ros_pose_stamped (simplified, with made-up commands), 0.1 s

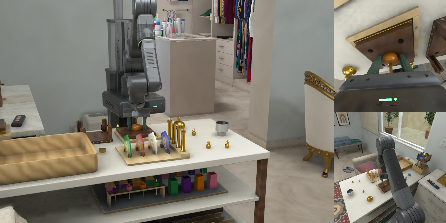R 472 -162 43, -41 15 -90, -36 -93 1, 52. Base. Camera 2105 -822 564, -87 43 -25, 44 90 0
pose: {position: {x: 0.4721, y: -0.1625, z: 0.0431}, orientation: {x: -0.958, y: 0.180, z: 0.219, w: 0.038}}
gripper: {position: 0.0523}
base: {forward: 0.0000, left: 0.0000, turn_left: 0.000}

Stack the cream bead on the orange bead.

pose: {position: {x: 0.4721, y: -0.1621, z: 0.0533}, orientation: {x: -0.958, y: 0.180, z: 0.219, w: 0.038}}
base: {forward: -0.0001, left: 0.0000, turn_left: 0.000}
